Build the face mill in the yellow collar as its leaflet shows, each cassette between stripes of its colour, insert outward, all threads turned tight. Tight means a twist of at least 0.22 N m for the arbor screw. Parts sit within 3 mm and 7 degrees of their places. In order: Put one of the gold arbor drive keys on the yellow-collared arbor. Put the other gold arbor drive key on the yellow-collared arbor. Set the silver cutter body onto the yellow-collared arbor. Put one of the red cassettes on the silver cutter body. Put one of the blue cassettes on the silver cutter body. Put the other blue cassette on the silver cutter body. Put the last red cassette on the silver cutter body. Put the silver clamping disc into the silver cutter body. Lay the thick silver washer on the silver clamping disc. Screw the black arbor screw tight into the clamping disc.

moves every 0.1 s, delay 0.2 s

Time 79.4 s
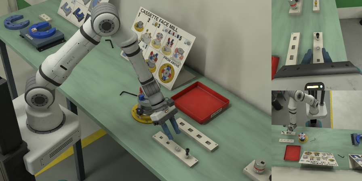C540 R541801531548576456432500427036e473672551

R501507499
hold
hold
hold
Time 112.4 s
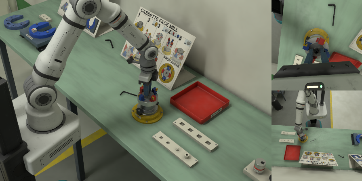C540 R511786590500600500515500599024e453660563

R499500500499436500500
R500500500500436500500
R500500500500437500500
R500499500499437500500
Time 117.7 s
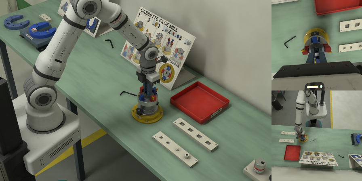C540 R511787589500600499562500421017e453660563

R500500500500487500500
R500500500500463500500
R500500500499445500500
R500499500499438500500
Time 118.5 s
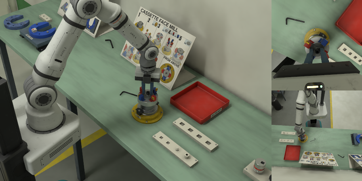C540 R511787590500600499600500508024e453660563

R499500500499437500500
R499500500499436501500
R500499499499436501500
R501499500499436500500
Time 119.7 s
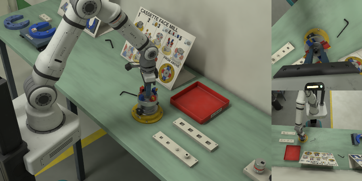C540 R511787590500600500478500598024e453660563

R500500500499436500500
R500500499499436500500
R500500499499436500500
R500500499499436500500
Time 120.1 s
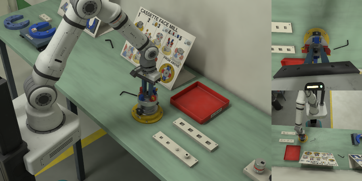C540 R511787590500600500407500537024e453660563

R500500500499437500500
R501500500499437500500
R501500500499436500500
R500500499500436500500
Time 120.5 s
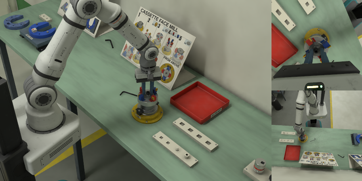C540 R511787590500600500413500451024e453660564

R500500499500436501500
R500499500499436500500
R501500500499441500476
R500500500500461500500
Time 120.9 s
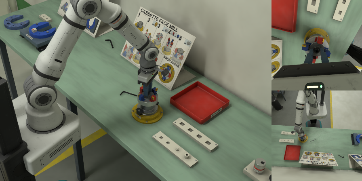C540 R511787590500600500485500401024e454660563

R500500500500484500500
hold
R500500500500504500500
R500500500500525500500
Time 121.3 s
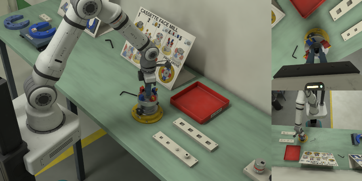C540 R511787589500600500519500402015e454660563

R500500500501548500500
R500500500501561500500
R500500500501564500500
R500500500501564500500
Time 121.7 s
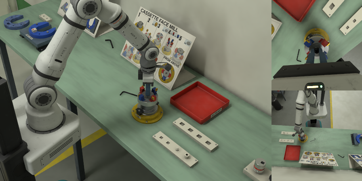C540 R511787590500600500465500406015e454660563

R500500500501564500500
R500500500500564500500
R500500500500564500500
R500500500501563500500
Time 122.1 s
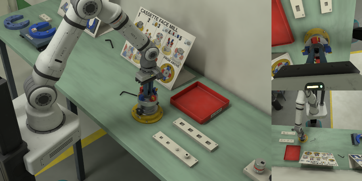C540 R511787590500600500409500458015e454660563

R500500500501563499500
R499500500501564500500
R499500500501564500500
R499500500501564500500
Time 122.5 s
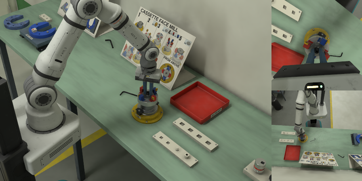C540 R512787590500600500416500554015e454660563

R499500500501564500500
R499500500501564500500
R499500500501564500500
R499500500501564500500
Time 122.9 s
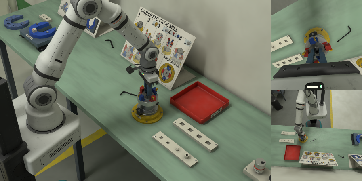C540 R512787590500600500479501598015e454660563

R500500500501564500500
R500500500501564500500
R500500500501564500500
R500500500501564500500
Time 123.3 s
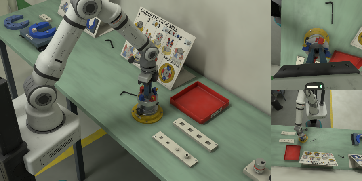C540 R511787590500600500563500578015e454660563

R500500499501565500500
R500500499501565500500
R499500500501564500500
R499500500500564500500
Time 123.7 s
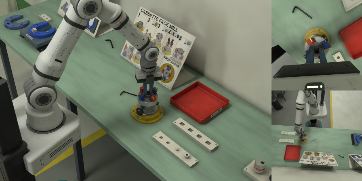C540 R512787590500600500600500500015e454660563

R499500500500560500500
R500500500500540500500
hold
hold
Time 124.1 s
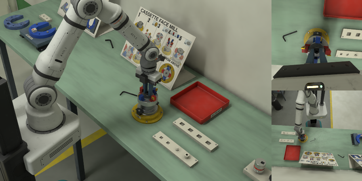C540 R512787589500600500566500425016e454660563

hold
R500500500500500499515
hold
R500500500500500500500
hold
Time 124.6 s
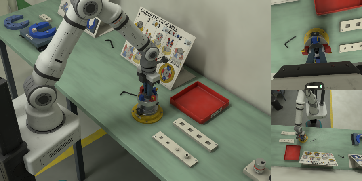C540 R511787589500600500561500421018e454660563

hold
hold
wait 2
R500499500500475500494
R500499500500450500500
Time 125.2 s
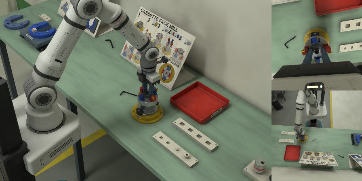C540 R512787590500600500563500422030e454660563

R500500500499437500500
R500500500499437500500
R499500500499437500500
R500500500500436500500
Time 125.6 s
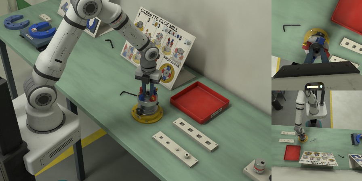C540 R512787590500600500599500486024e454660563

R500500500500436500500
R500500500499436500500
R500500500499436500500
R500499500499436500500
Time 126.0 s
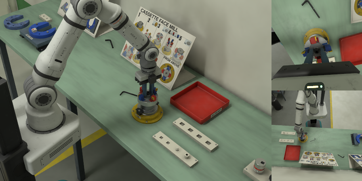C540 R511787590500600500565500576024e454660563

R500499500499437500500
R500500500499437500500
R500500500499436500500
R500500500499436501500
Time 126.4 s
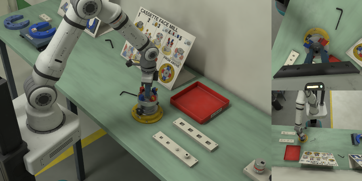C540 R511787590500600500481500598024e454660563

R500500500499436500500
R500500500499436500500
R500500500499436500500
R500499500499440500476
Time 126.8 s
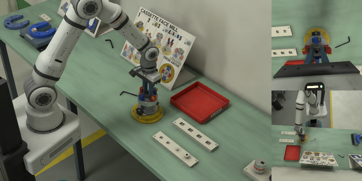C540 R512787590500600500411500546024e454660563

R499500500500461500500
R499500500500484500500
hold
hold
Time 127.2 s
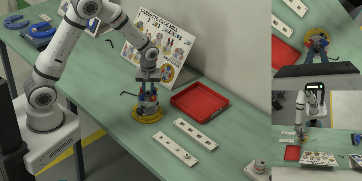C540 R512787590500600500400500502015e454660563

hold
R499500500500505500500
R499500500500525500500
R499500500501548500500
R499500500501562500500
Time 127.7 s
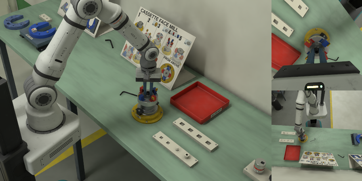C540 R512787590500600500400500507015e454660563

R499500500501565500500
R499500500501565500500
R499500500501565500500
R499500500501565500500
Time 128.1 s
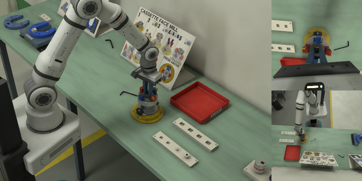C540 R512787590500600500438500578016e454660563

R500499501501565500500
R500499500501565500500
R501500500501565500500
R500500500501564500500
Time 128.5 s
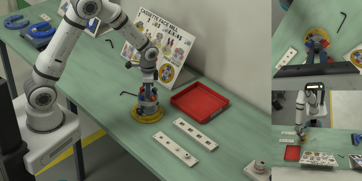C540 R511787590500600499534501594016e454660564

R500500500501564500500
R500500500501564500500
R500500500501564500500
R500500500501564499500
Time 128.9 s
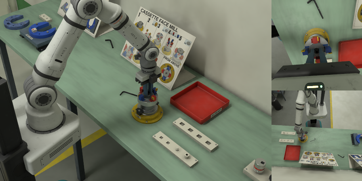C540 R511787590500600500590501543016e454660564

R500500500501564499500
R499499500501565500500
R499499500501561500514
R499500500500540500500
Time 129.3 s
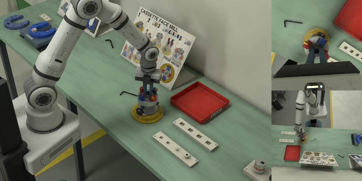C540 R512787590500600500585500447016e454660563

hold
R500500500500503500500
hold
R500499500
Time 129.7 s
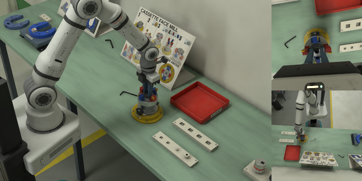C540 R511787590500600500561500421029e454660563

hold
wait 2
R500497500
R500493500
R500488500
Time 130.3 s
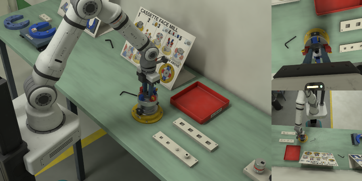C540 R511787590500600500561500421029e453660563

R498483499501499499500
R496478498503496496500
R492473497505493493500
R488470496508490490500
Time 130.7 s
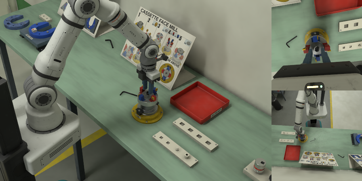C540 R511782590501600501562500422029e448657561

R484469495512488488530
R481471494515485487500
R479474494516484486500
R481478495515485488500
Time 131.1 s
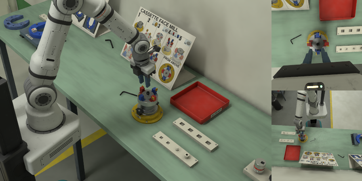C540 R506770588514598516573500431029e431649552

R485482496513488490500
R490488498509491494500
R493492499506494496500
hold
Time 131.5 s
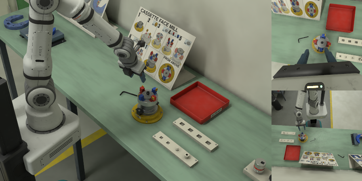C540 R499761586525589539584500446060e418645545

hold
R500500500
hold
hold
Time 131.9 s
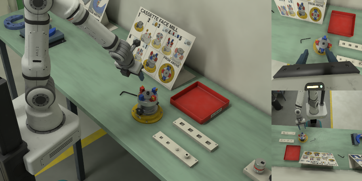C540 R498760586525587543586500450059e417645545

hold
hold
hold
hold
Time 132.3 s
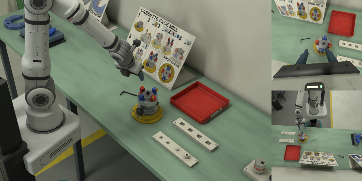C540 R498760586525587543586500450059e417645545

hold
hold
hold
hold
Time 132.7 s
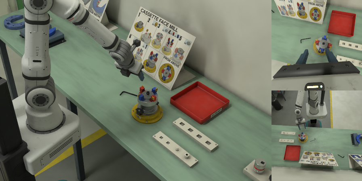C540 R498760586525587543586500450059e417645545

done
